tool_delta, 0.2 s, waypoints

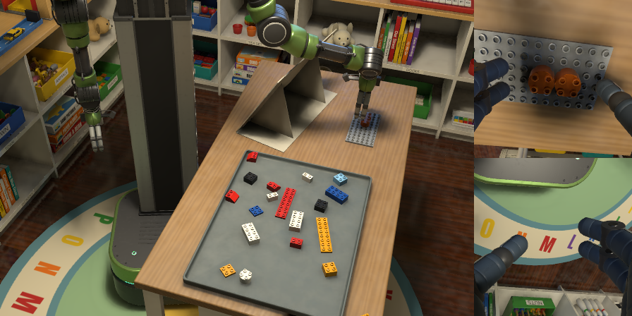R -515 1362 1646, 9 92 -37, 23 -39 -89, 45, tips 0 -32 145, 12 30 147, -12 30 147. L 454 1140 1601, -1 100 0, 30 1 95, 77, tips 0 48 145, 12 -46 146, -12 -47 146. Base. Camera 1989, 1 65 76, 100 -1 0

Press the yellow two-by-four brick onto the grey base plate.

R500500500500500500501t500499500i500500500m500500500 L498504503499499502501t500500500i500500500m500500500 B500500500
